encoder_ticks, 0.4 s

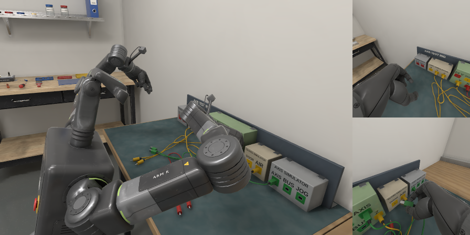R joints 136 27 -99 104 64 -100 144, 613 -120 134, 55 19 -82, 45 -89 9, 2, tips 15 35 124, 16 60 126, 6 45 62, -10 43 56, -22 42 51. L joints 162 64 -90 114 90 -112 108, 439 313 272, 39 -27 -88, -56 -83 1, 14, tips 15 -26 125, 15 -67 125, 6 -43 74, -10 -40 66, -21 -39 60. Torso joints 118. Base. Camera 62 -680 531, 44 83 -35, 89 -46 2
3591,2360,926,3236,2778,911,3687,2,15,35,124,16,60,126,6,45,62,-10,43,56,-22,42,51,3895,2772,1030,3345,3072,778,3272,14,15,-26,125,15,-67,125,6,-43,74,-10,-40,66,-21,-39,60,118,0,0,2048

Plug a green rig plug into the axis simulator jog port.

3591,2359,926,3236,2778,909,3687,0,15,47,120,18,48,122,6,45,63,-10,43,56,-21,41,51,3896,2774,1030,3345,3072,778,3271,14,15,-26,124,15,-67,125,6,-43,74,-10,-40,66,-21,-40,59,118,7,-38,2048
